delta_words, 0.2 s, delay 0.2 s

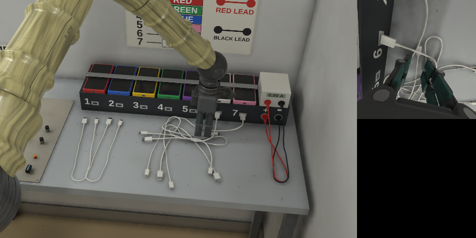R 107 940 1086, -4 100 0, -9 0 -100, 34. Base. Camera 974, 2 64 77, 100 -3 0

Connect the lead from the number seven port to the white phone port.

R left 5 ccw 2 tipleft 3 close 10 B500500500
